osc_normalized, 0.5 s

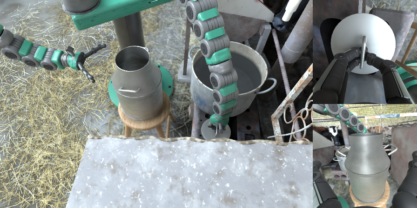R 365 -236 760, 52 85 0, 85 -52 0, 126, tips 0 -102 126, 12 102 129, -12 102 129. L 724 203 352, 0 0 -100, -52 -85 0, 0, tips 0 0 142, 12 -2 144, -12 -2 144. Camera 1099 -249 1435, -52 17 -84, 41 91 -7

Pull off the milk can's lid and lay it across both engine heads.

[0.000, 0.000, 0.000, 0.000, 0.000, 0.000, -1.00, 0.000, 0.000, 0.000, 0.000, 0.000, 0.000, 0.000, 0.000, 0.000, -0.001, 0.001, -0.011, 0.000, 0.000, 0.000, 1.00, 0.000, 0.039, 0.030, 0.000, -0.032, 0.024, 0.000, -0.030, 0.023]
